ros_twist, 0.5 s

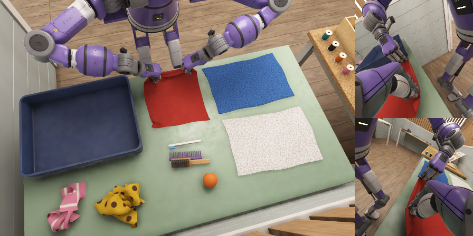R 273 -87 66, -14 0 -99, 1 100 -1, 0, tips 13 45 124, 23 51 126, 4 45 124, -13 47 122. L 272 91 67, -14 0 -99, 0 100 0, 0, tips 13 -44 125, 22 -51 126, 5 -50 127, -13 -47 122. Base. Camera 883 -133 1040, -36 10 -93, 25 97 1

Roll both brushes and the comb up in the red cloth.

right_twist: {linear: {x: 0.012, y: 0.000, z: 0.161}, angular: {x: 0.00, y: 0.34, z: -0.03}}
right_gripper: {position: 0.000}
right_thumb: {thumb_x: 0.000, thumb_y: 0.000, thumb_z: 0.000}
right_index: {index_x: 0.000, index_y: 0.000, index_z: 0.000}
right_middle: {middle_x: 0.000, middle_y: 0.000, middle_z: 0.000}
right_ring: {ring_x: 0.000, ring_y: 0.000, ring_z: 0.000}
left_twist: {linear: {x: 0.013, y: 0.000, z: 0.159}, angular: {x: 0.01, y: 0.34, z: 0.03}}
left_gripper: {position: 0.000}
left_thumb: {thumb_x: 0.000, thumb_y: 0.000, thumb_z: 0.000}
left_index: {index_x: 0.000, index_y: 0.000, index_z: 0.000}
left_middle: {middle_x: 0.000, middle_y: 0.000, middle_z: 0.000}
left_ring: {ring_x: 0.000, ring_y: 0.000, ring_z: 0.000}
cmd_vel: {linear: {x: 0.000, y: 0.000}, angular: {z: 0.000}}
